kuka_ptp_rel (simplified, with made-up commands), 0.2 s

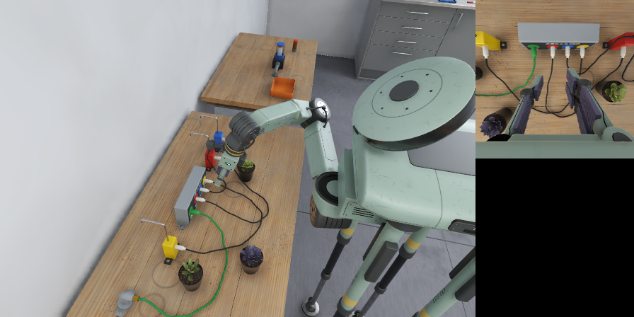R joints 79 107 -55 128 -71 97 57, 595 -57 196, 31 -4 -95, -2 -100 4, 40. Torso joints 618. Base. Camera 389 666 975, 15 -72 -68, -97 -22 2

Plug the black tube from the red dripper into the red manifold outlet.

PTP_REL {A1 1.31, A2 1.43, A3 4.36, A4 -0.72, A5 3.90, A6 2.42, A7 0.18}
